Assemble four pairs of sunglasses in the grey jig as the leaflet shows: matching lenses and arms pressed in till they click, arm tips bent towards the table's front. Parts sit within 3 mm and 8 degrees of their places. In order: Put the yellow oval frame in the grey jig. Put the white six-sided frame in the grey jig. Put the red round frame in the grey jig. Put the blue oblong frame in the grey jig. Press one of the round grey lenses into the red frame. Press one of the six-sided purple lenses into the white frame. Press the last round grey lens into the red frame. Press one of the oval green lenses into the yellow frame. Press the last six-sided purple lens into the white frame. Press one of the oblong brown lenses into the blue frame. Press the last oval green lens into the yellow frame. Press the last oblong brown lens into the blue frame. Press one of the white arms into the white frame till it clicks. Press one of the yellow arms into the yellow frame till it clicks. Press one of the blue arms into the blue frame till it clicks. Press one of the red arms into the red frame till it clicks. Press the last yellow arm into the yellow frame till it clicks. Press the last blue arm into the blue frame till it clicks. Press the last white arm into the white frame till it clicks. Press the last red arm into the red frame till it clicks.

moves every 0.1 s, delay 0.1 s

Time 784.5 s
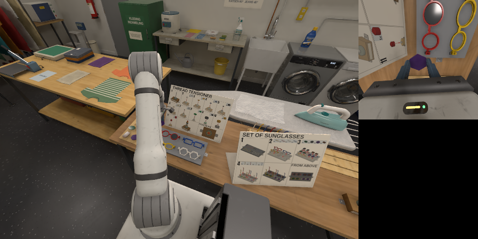C546 R469679411500600501470501405042e473549351 E431546

R541503458499502500500
R540503459500502499500
R540503459500502499500
R540503458500502499500
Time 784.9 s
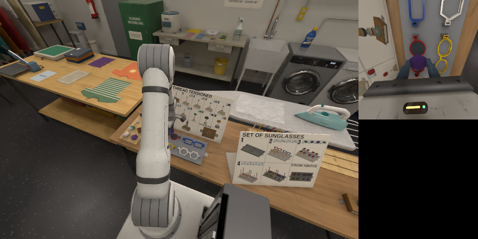C546 R486680394500600500467500406042e483542345 E431546

R541503458499503500500
R540503458
R540503459500502500500
R539503459500502499500
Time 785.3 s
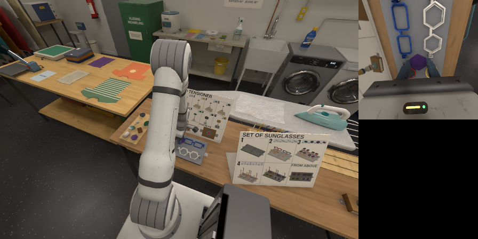C546 R502682376499600500464500407042e494538339 E431546

R536503463500502499500
R531504469499502499500
R521508479
R512511488
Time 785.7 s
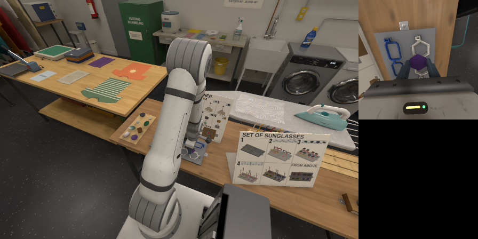C546 R517683361500600500461500408042e505537333 E431546

R504508496500500500500
hold
R500500500
hold
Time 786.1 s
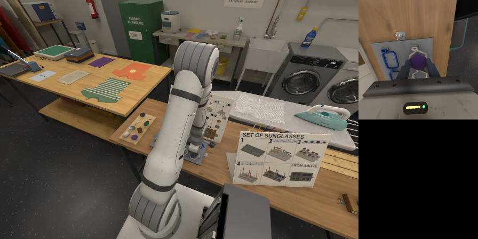C546 R520686358500600500461500408042e508538334 E431546

R500501500
R500505500500501500500
R500510500
R500510500
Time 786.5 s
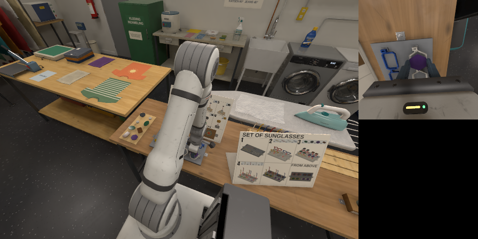C546 R520687358500600500461500408042e509539335 E431546

R500507500
R500505500
R500504500
hold
